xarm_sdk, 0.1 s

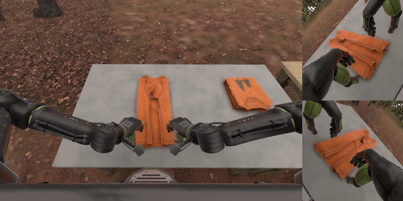R 300 -100 83, -4 6 -100, 91 42 -1, 41, tips 15 19 124, 21 75 125, 4 74 125, -13 75 122, -27 77 109. L 302 64 81, -3 -6 -100, -90 43 1, 42, tips 15 -18 124, 21 -75 125, 4 -75 125, -13 -76 122, -28 -78 110. Base. Head 0 55. Camera 95 0 647, 57 0 -82, 0 -100 0
right.set_servo_cartesian([300.0, -99.9, 82.9, -179.2, -4.2, 114.5])
right.set_gripper_position(362)
right.move_thumb(14.9, 18.6, 124.4)
right.move_index(21.2, 74.7, 125.3)
right.move_middle(4.0, 74.3, 125.2)
right.move_ring(-12.6, 74.8, 121.8)
right.move_little(-27.2, 76.9, 109.4)
left.set_servo_cartesian([301.8, 64.0, 81.2, 179.6, -3.7, -115.6])
left.set_gripper_position(371)
left.move_thumb(15.2, -18.4, 124.1)
left.move_index(21.3, -75.4, 125.2)
left.move_middle(3.9, -75.3, 125.4)
left.move_ring(-12.6, -75.9, 122.0)
left.move_little(-27.9, -77.8, 109.6)
base.move(0.0, 0.0, 0.0)
head.move(0.0, 54.9)

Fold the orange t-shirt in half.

right.set_servo_cartesian([293.2, -94.7, 70.4, -179.2, -4.2, 113.8])
right.set_gripper_position(361)
right.move_thumb(14.8, 19.0, 124.4)
right.move_index(21.2, 74.6, 125.3)
right.move_ring(-12.7, 75.1, 121.8)
right.move_little(-27.5, 77.2, 109.4)
left.set_servo_cartesian([293.9, 59.0, 68.6, 179.3, -3.2, -114.8])
left.set_gripper_position(373)
left.move_thumb(15.4, -19.0, 124.1)
left.move_index(21.2, -75.0, 125.2)
left.move_middle(4.0, -75.3, 125.4)
left.move_ring(-12.5, -75.6, 122.0)
left.move_little(-27.8, -77.5, 109.6)
